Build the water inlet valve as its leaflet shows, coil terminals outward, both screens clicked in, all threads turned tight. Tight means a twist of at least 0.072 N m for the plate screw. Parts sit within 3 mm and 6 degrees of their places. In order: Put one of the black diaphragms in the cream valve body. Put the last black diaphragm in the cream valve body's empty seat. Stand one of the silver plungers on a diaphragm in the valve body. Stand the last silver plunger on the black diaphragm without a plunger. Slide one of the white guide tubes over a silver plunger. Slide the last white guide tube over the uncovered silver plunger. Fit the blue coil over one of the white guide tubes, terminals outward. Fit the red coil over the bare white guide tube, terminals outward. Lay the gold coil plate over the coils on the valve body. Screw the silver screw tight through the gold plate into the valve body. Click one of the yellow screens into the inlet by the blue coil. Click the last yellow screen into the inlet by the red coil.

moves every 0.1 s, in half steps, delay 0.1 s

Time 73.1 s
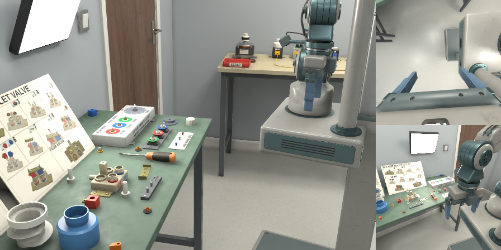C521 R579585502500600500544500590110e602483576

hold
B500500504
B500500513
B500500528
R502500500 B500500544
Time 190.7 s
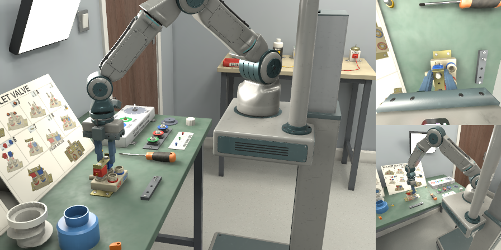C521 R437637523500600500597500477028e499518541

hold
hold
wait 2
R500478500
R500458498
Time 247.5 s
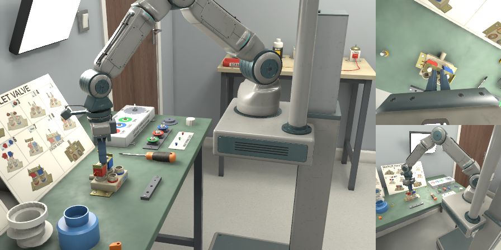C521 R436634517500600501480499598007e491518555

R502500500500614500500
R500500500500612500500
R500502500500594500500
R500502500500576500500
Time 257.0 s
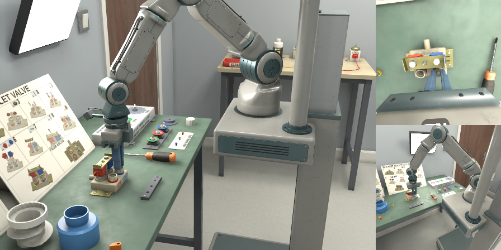C521 R447640521499600500524500597012e496515551

R500510500
R500504500
R500500500
hold
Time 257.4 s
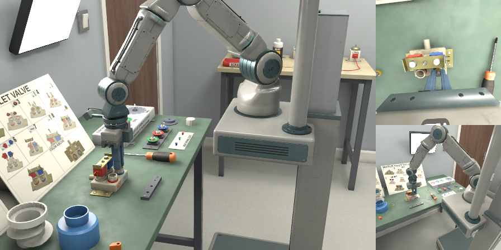C521 R447640521500600500524500597012e496515551

hold
R500498500
R500496500
hold
hold
R500500500
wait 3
R500500500500500500511
hold
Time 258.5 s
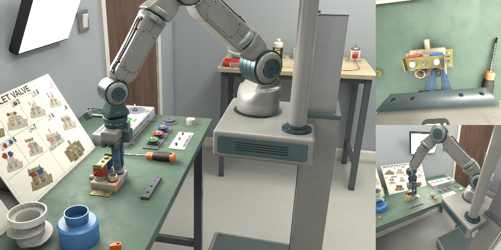C521 R447640521500600500524500597012e496515551

hold
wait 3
R500478502
R500454500
R500438498500506500500
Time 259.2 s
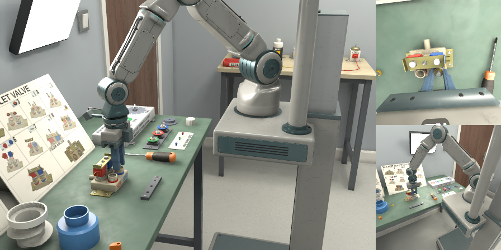C521 R447639521500600500524500597023e497514551

R499440490500514500500
R493448463500530500500
R487458433500546500500
R483472407500558498500
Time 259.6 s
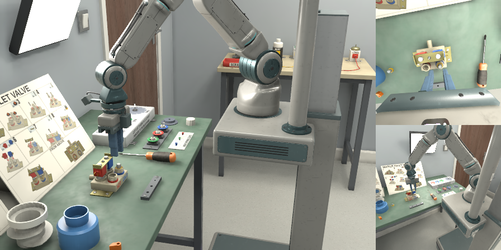C521 R446628518500600500533500594023e502509552

R480486396500566498509
R477498390500570500500
R477504390500574500500
R479512392500574500500
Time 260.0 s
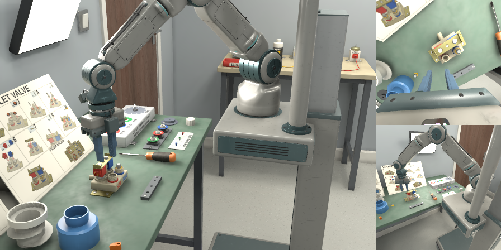C521 R442624498500600500570500571032e503515539

R480518396500572500500
R481524410500564500500
R484528428500558500500
R490536455500544502500
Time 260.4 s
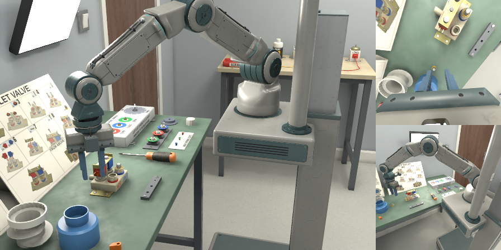C521 R438627478501600500595499530032e502530525

R495544476498528502500
R499554490498512500500
R498556498
R498548500500500500500
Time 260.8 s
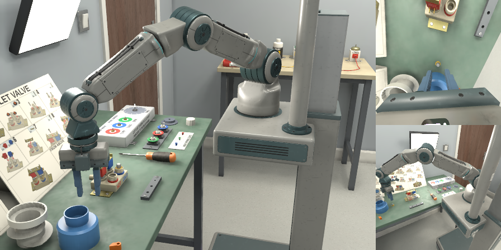C521 R437635471500600500600500508032e501540519

R500530500
R500514500
hold
hold
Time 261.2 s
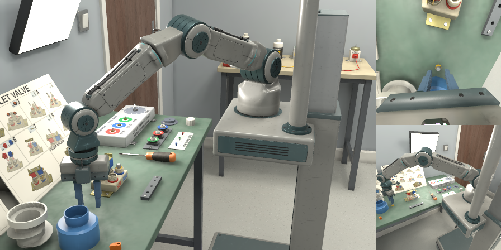C521 R436643471500600500600500508032e499544518

hold
hold
R502512500500500500491
R502524500
R502532500
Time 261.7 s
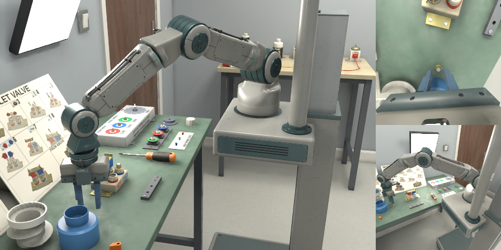C521 R436644471500600500600500508032e499544518

R500528500
R498522500
R500516500
R500510500
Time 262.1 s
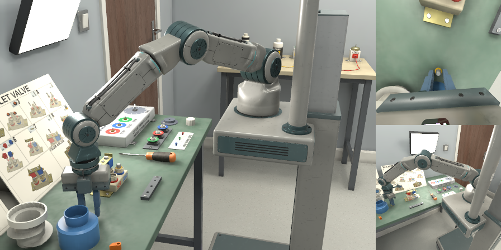C521 R436650471500600500600500508023e498548517

hold
hold
R500498500500500500477
hold
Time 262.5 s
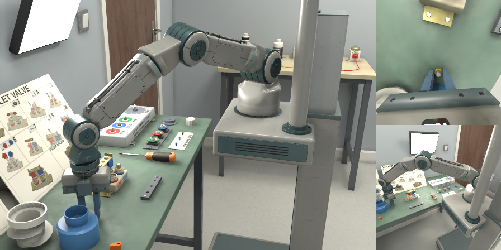C521 R436651471500600500600500508020e498549517

hold
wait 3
R500478502
R500454502
R500430500
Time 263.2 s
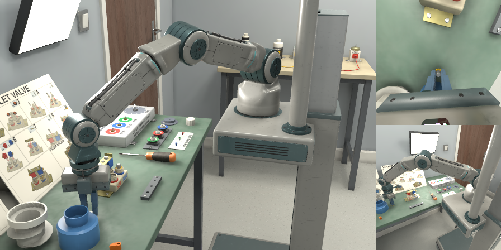C521 R436648471500600500600500508012e498548517

R500424502500498500500
R501430508500488500500
R505440522500472500500
R511452551500452500500
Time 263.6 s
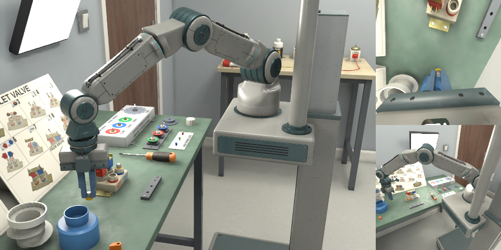C521 R436634472500600500599500513012e501539520

R517456578500434500500
R520464602500420500500
R521474606500412500500
R521488606500410500500
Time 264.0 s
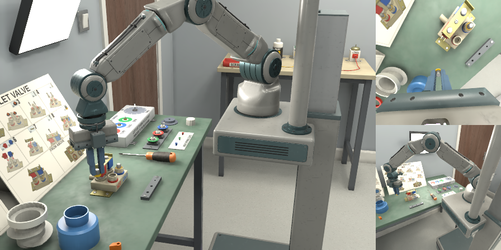C521 R440626488500600500582500557012e502524530

R520498600500414500500
R518512584500422500500
R513526565500434500500
R507542535502456500500
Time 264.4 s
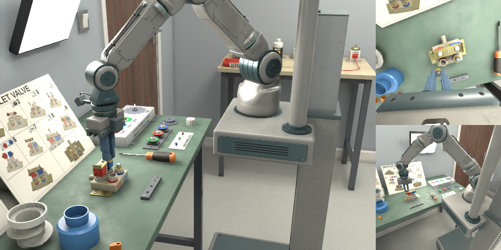C521 R444626506500600499538501592012e502513544

R502550516502476500500
R500546502
R500534500
R500516500
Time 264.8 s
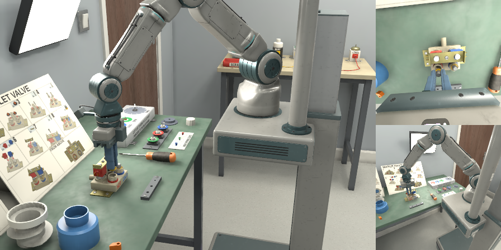C521 R444635510500600500523500597012e498516546

hold
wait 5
R498500500
R498504498
R498508498
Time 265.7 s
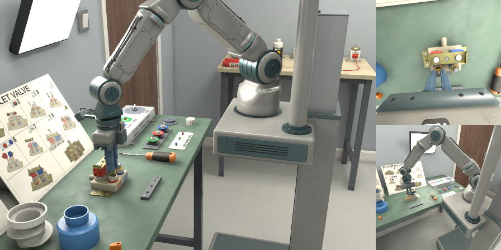C521 R444637510500600500524500597012e497517545

R500510500
R500512500
R500512500
R500512500
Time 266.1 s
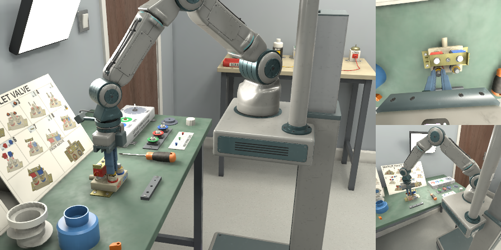C521 R444639509500600500524500597012e496518545

R500512500
R500512500
R500516500
R500520500
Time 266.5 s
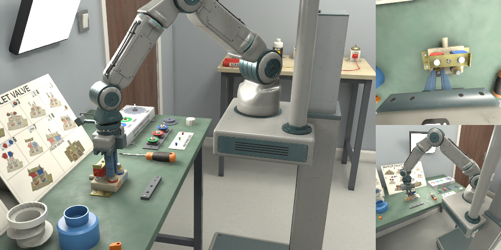C521 R444640509500600500524500597012e496519544

R500522500
R500522500
R500520500
R500516500
R500510500
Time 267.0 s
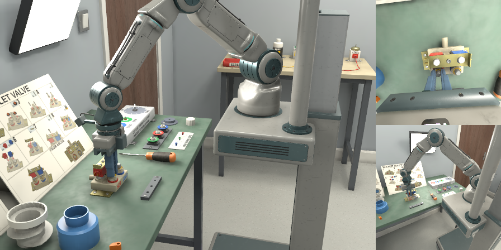C521 R444641509500600500524500597012e495519544

R500506500
R500500500
R500498500
hold
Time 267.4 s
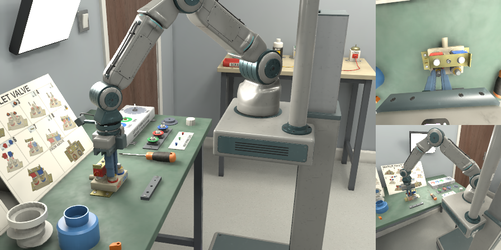C521 R444641509500600500524500597012e496519544

hold
hold
R500496500
hold
hold
R500500500
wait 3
R500500500500500500511
hold
hold
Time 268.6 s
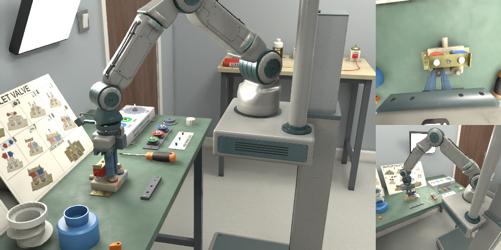C521 R444641509500600500524500597022e496519544

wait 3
R500488500
R500476500
R500462500
R506454499498500500537
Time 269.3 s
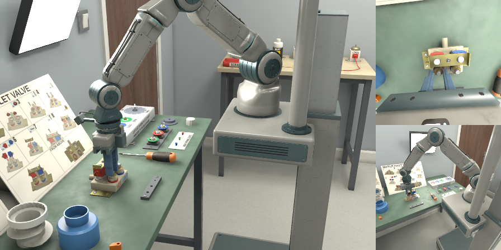C521 R444638509500600500524500597023e497518545

R525440494
R549432491500500500500
R565426487
R567426487
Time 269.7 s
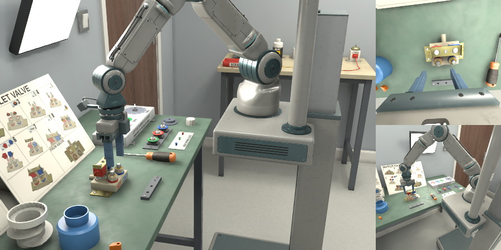C521 R449627508500600499524501597060e503510547

R557434488
R547446489
R535460491
R525472494
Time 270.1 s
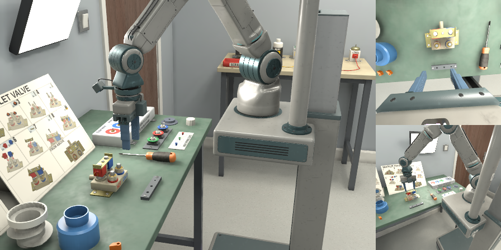C521 R460614506500600500524500597060e514501550

R514486498
R504494499
hold
hold
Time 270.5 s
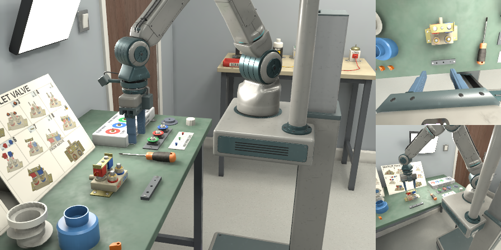C521 R464610505500600500524500597060e517499551

hold
hold
hold
hold
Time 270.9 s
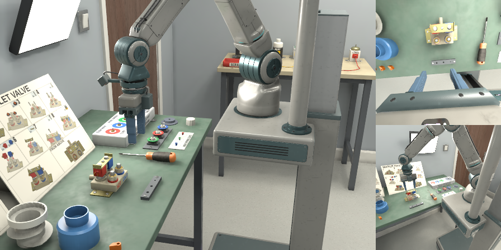C521 R464610505500600500524500597060e517499551

hold
hold
hold
hold
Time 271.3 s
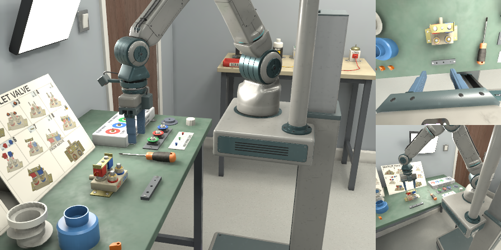C521 R464610505500600500524500597060e517499551

done
